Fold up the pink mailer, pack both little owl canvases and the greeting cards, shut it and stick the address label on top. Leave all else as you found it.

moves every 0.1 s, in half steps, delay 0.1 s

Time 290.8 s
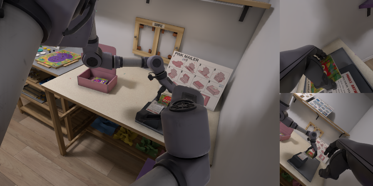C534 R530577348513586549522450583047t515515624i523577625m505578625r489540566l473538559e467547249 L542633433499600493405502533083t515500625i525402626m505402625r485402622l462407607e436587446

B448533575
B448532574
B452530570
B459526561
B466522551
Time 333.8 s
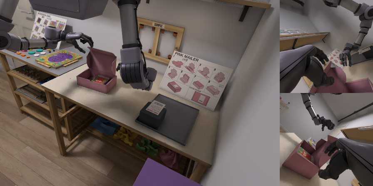C534 R484634490451575544431436532049t515517625i524581626m505581626r489540566l473538560e502579400 L428599506569572504428569496052t515487624i523420626m505420625r489460566l473462559e345575437

R472536499480476516500t500508500i499490500m500489500 L525458539500496498500
R455548508489484509500t500502500i499494500m500495500 L527462540500496496500
R446554515496492503500t500503500i500495500m500495500 L530476538
R454552514t500506498i500496499m500496499r500500499l500500499 L536500535
R472544511t500500499i500498500m500499500r500500501l500500499 L540516531
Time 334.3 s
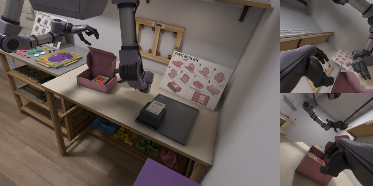C534 R472647491438574527432433529026t515527624i522568625m505568625r489540566l473538559e496585414 L436591517570571506429570495052t515487624i523420626m505420625r489460566l473462559e353581445

R489532505t500499500m500499500r500500501l500500501 L533524522
R494522501t500498501l500500501 L524524517
R498516502 L515520512
R500514500r500500499 L509514507
hold
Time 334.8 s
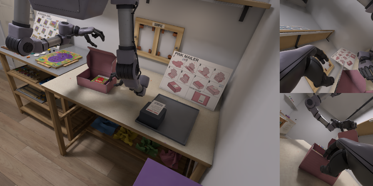C534 R470651491438574527432432529028t515526624i522568626m505570625r489540567l473538560e495586418 L442595521570571506429571495052t515487624i523420626m505420625r489460566l473462559e362584448

hold
Ri500498499m500496500
Rm500495500
Ri500497499 L498504500
Rm500494500 L497512496
Rm500493500 L495518489
